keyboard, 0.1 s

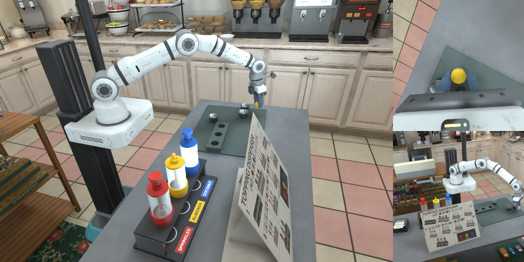R 301 619 1206, 13 99 5, 26 1 -96, 34. Base. Camera 690, -3 54 84, 100 6 0

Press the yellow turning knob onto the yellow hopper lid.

> a11 r8 s18 e1 x14
